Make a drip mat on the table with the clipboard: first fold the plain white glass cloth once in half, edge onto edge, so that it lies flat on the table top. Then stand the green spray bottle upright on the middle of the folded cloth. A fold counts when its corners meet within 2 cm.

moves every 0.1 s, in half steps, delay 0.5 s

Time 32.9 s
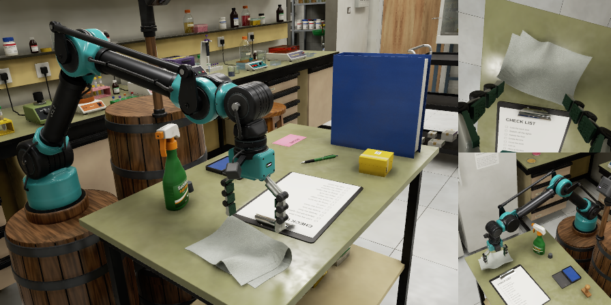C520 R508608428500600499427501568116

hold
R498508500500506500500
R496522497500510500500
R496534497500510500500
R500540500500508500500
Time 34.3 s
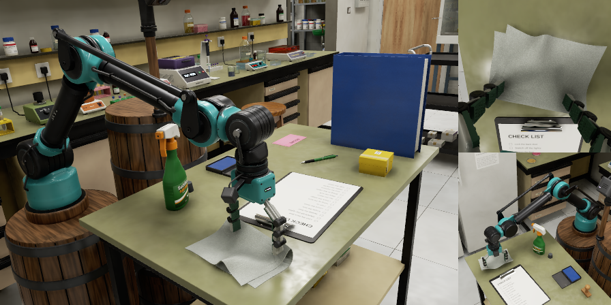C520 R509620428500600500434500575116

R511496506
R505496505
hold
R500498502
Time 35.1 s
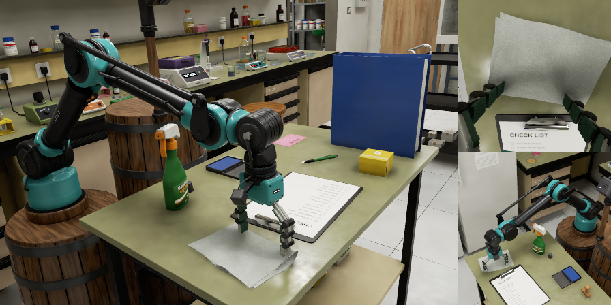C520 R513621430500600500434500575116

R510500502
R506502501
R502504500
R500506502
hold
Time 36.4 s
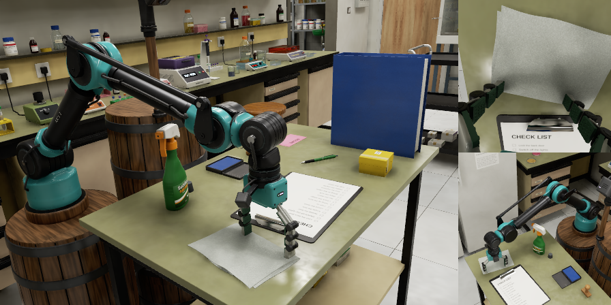C520 R515621430500600500434500575116

R474426570493488505460
R472430574493486507467
R470430572493486507500
R467430569493486507500
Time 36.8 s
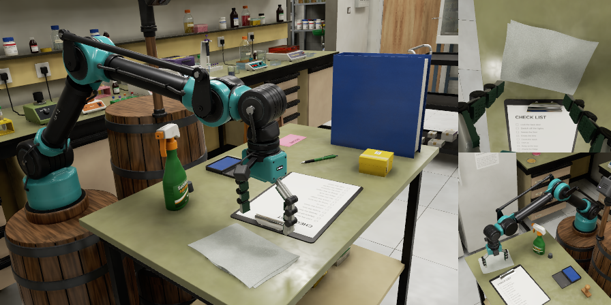C520 R514605433499600499432499573111

R461430566493484507500
R459428565493484505500
R452430562493484505500
R446434561493484507500
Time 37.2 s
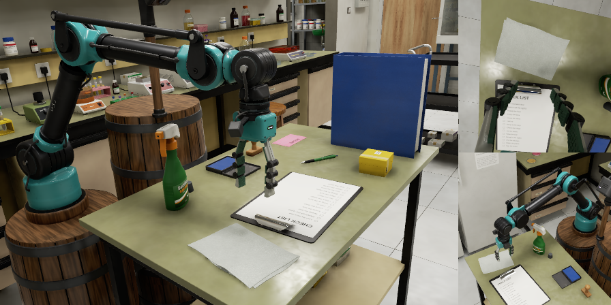C520 R508589448495600494425500566066

R440438556493484507500
R433442552491484506500
R427446553491482506500
R423452552491482506500
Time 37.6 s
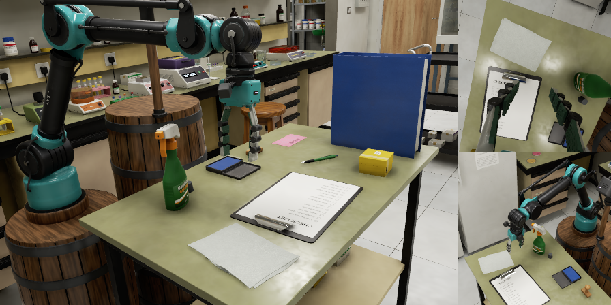C520 R498573463492599486417501555066

R418460547491482506500
R415466541489482506500
R421474532491484504500
R430482523493488503500
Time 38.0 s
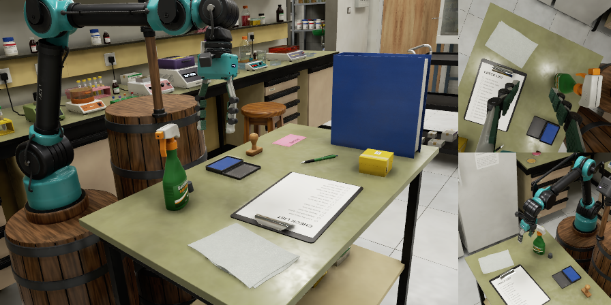C520 R483561475490597479410501544066

R444488516493490503500
R459492511495494503500
R478496506498496502500
hold
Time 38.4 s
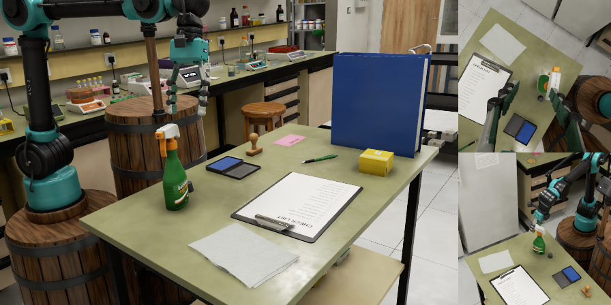C520 R466555482490595470405500532066

hold
hold
R500510500500502500495
R500522500500502500490
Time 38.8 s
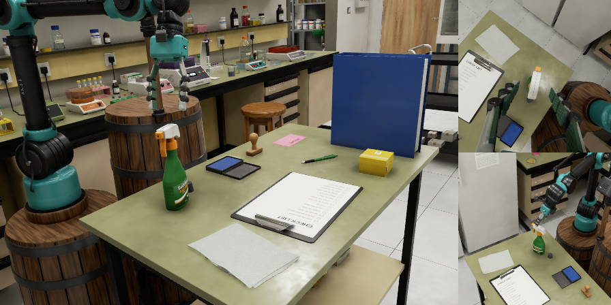C520 R459554484491594467404500528066

R500536500
R498544500500500500487
R498544500
R500540502500500500492
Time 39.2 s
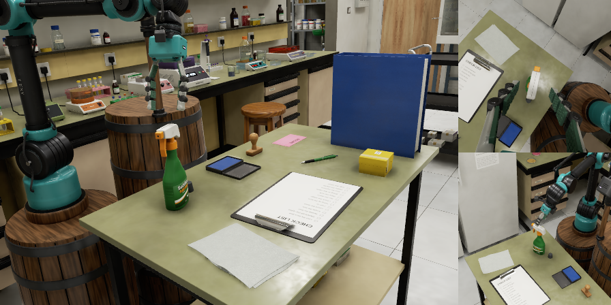C520 R459555484491594467404500528066

R500532502
R500522502
R500510502
hold
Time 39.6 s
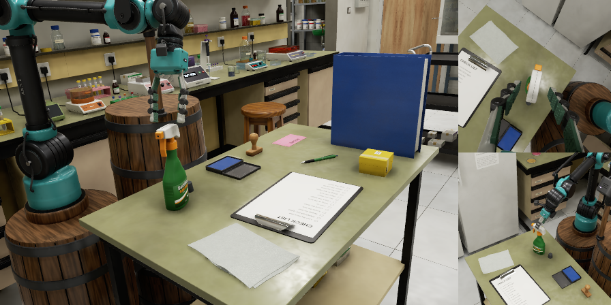C520 R459564483490594467404500529053

hold
R498496502500500500460
R498498502500500500460
R500498502500500500460
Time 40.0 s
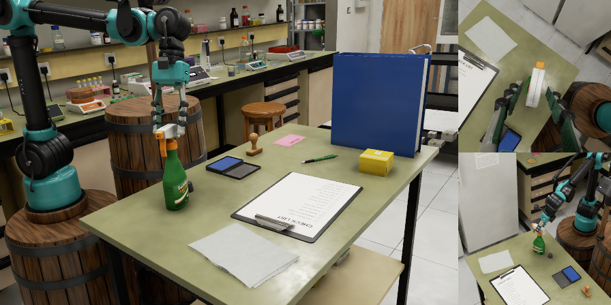C520 R459569484490594467404500529052

hold
R500498502500500500460
R498498502500500500468
hold
hold
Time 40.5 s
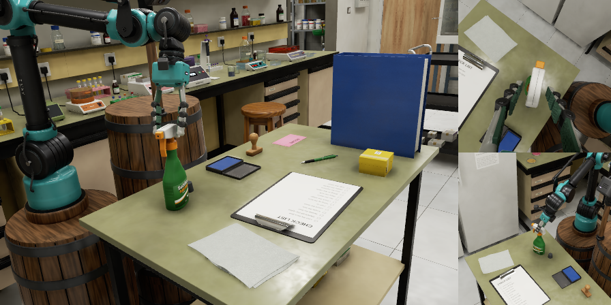C520 R459569484490594467404500529038

R500498502
hold
hold
hold
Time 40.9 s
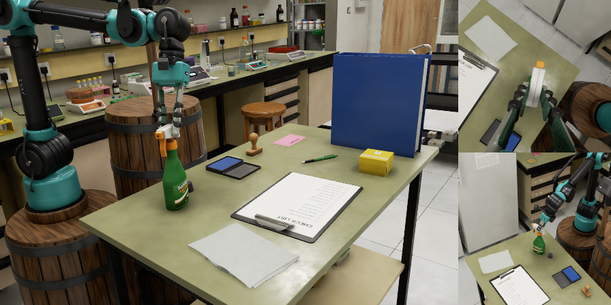C520 R459569484490594467404500529023

hold
R500482502
R500466498
R509448487
R522436472
R538444448
R550462428
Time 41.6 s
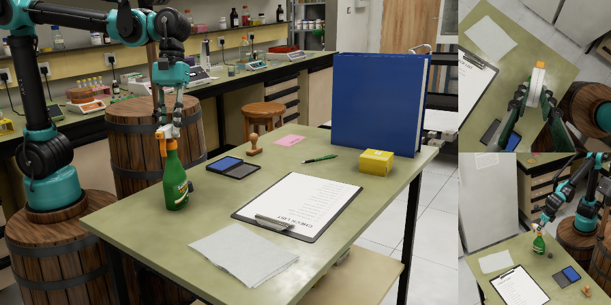C520 R459567484490594467404500529023

R558480419
R560490418
R560494418
R558496417
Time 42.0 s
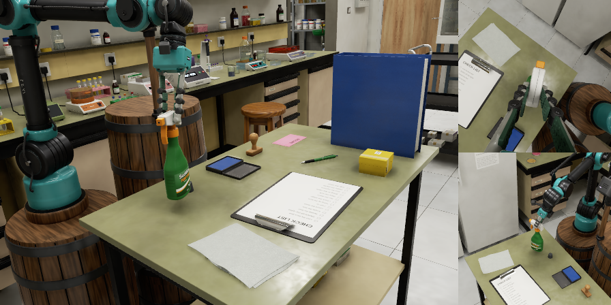C520 R465557475490594468404500529023

R558496417
R558494417
R558498419
R558500421
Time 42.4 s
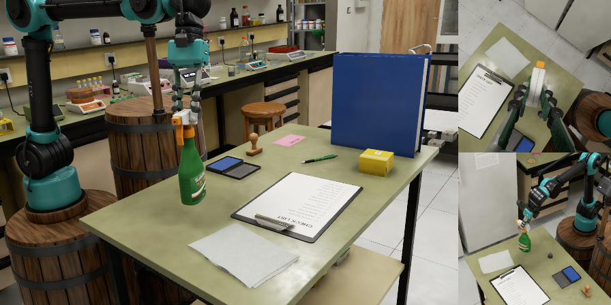C520 R477556459490594468404500529023

R552502429
R542504441
R531504457
R522502472
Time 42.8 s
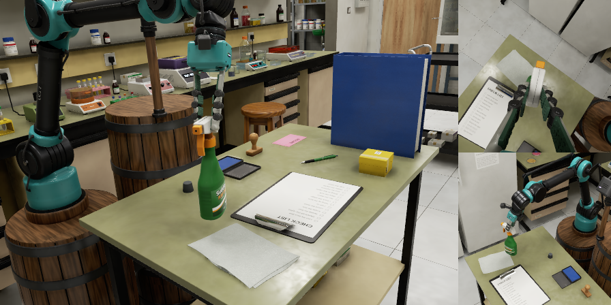C520 R489556441490594468404500529023

R511498486
hold
R500494502
hold
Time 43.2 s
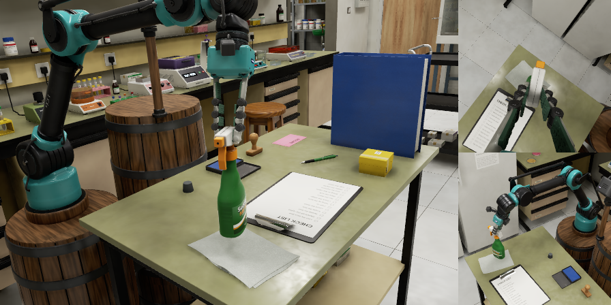C520 R499558427490594468404500529023

R500496502
R499504504
R499516504
R499526504
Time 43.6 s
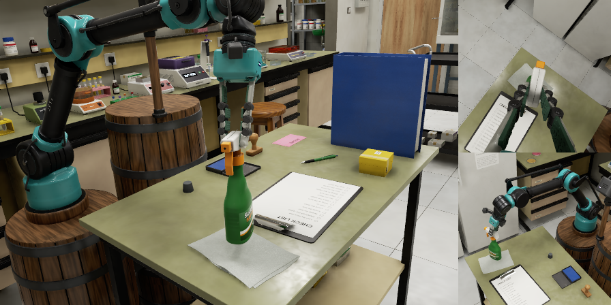C520 R501558425490594467404500529023

R498528502
R500524502
R500518502
R499510504
R497506504
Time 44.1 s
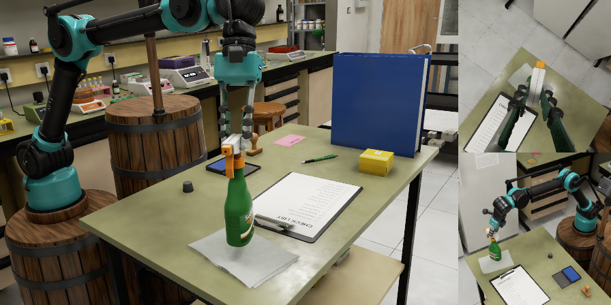C520 R501563425490594467404500529023

hold
R500496502
hold
hold
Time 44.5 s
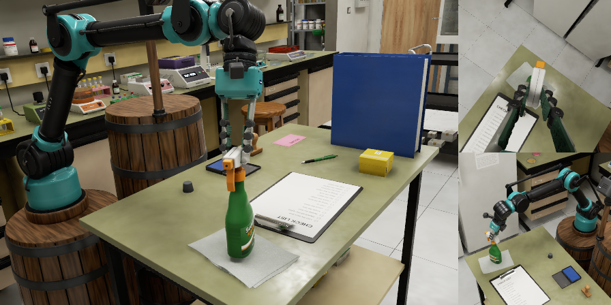C520 R501568425490594467404500529023

hold
R500498502500500500540
hold
hold
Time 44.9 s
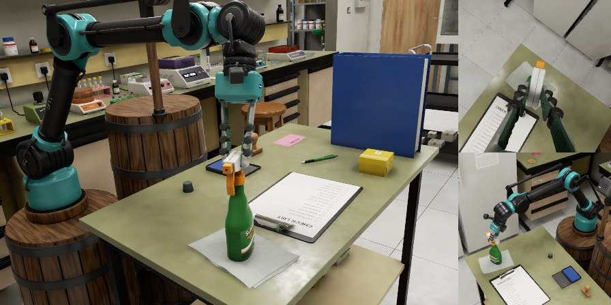C520 R501569425490594467404500529023

R498496502
hold
hold
hold
